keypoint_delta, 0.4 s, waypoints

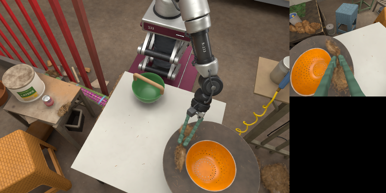R 153 811 287, -29 80 -53, -87 1 49, 3. Camera 1519, 0 85 52, 100 0 0

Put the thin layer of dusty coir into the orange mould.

R576521463523498493528498481
